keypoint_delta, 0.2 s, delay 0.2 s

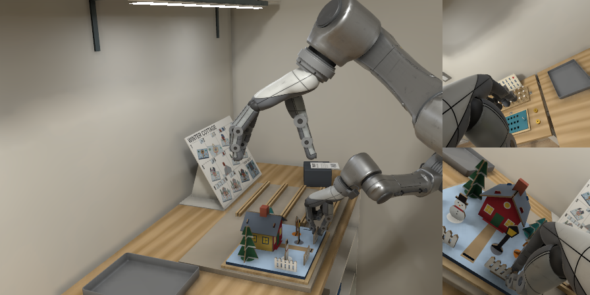R 264 605 1211, -4 100 2, -90 -5 43, 0, tips 17 41 134, 18 56 135, 7 47 71, -11 45 64. L 85 216 740, 0 100 0, 99 0 -13, 104, tips 9 10 133, 25 -112 135, 6 -113 135, -11 -113 131. Base. Camera 1465, -1 27 96, 100 3 0

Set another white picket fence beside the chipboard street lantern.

R499504499501500503501500503t500503499i501495499m500500501r500499501 L500500500 B500500500
